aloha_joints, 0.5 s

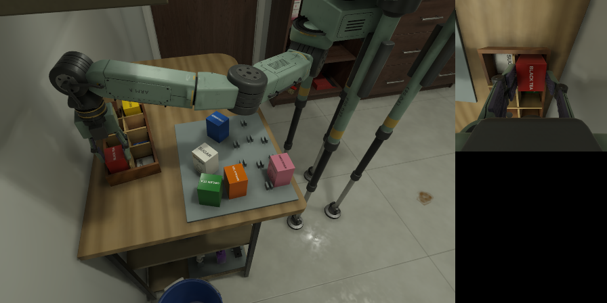R joints -42 99 83 53 87 101 71, 867 172 887, 1 0 -100, 99 12 1, 54. Torso joints 579. Base. Camera 681 687 1410, -17 -64 -75, -97 26 1
[-0.735, 1.734, 1.446, 0.931, 1.514, 1.759, 1.243, 0.45, 0.579, 0.000, 0.000, 0.000]

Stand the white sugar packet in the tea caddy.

[-0.829, 1.786, 1.403, 1.057, 1.464, 1.818, 1.134, 0.52, 0.579, 0.000, 0.000, 0.000]
